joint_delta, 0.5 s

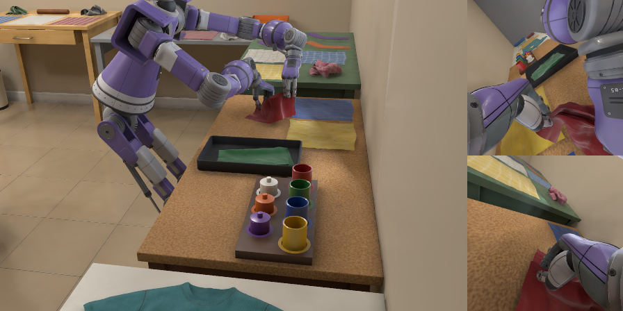R joints 83 22 -83 107 37 -61 38, 440 93 833, 1 1 -100, 64 77 2, 0, tips 20 36 122, 21 54 124, 7 44 125, -13 47 122. L joints 101 27 -77 76 103 -66 -51, 545 11 920, 0 0 -100, 5 100 0, 0, tips 15 -33 126, 22 -47 124, 8 -48 126, -12 -47 122. Torso joints 425. Base. Camera 660 -1805 1541, -16 88 -44, 99 17 -2

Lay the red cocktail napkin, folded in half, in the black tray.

R535523509542573493445500t499522491i499487494m499493496r500500500 L510506501510499501522500t503464484i496517492m497511495r500499500
